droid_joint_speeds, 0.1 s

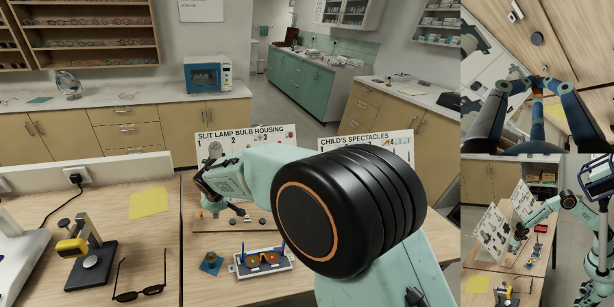R joints -32 32 91 -30 31 -68, 559 301 93, 43 4 -90, -49 85 -19, 0, tips 0 -10 146, 4 2 145, -7 6 146. Torso joints 289. Base. Camera 60 218 659, 83 6 -56, 8 -100 0

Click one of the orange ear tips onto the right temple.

[0.28, -0.56, 0.59, 0.68, -0.25, -1.01, 0.88, 0.000, 0.000, 0.000, 0.000, 0.000, 0.000, 0.000, 0.000, 0.000, 0.000, 0.000, 0.000, 0.00]
